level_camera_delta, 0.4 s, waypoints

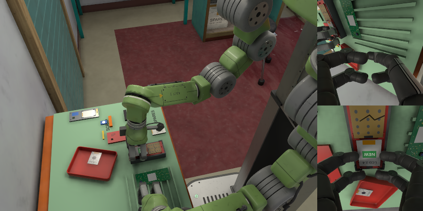R -97 800 521, -11 99 -6, 22 -4 -97, 31, tips 19 -24 131, 18 23 131, -18 16 129, -18 -16 128. L -53 754 318, -30 77 57, -2 59 -81, 0, tips 0 0 147, 18 -11 108, -18 -11 109, -18 11 109. Base. Camera 1664, -1 73 68, 100 2 0

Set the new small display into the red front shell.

R501502501505500502485t500505498i500493497m500501500r500500500 L500500500500500500501t501500500i500500500m500500500r500500500 B500500500
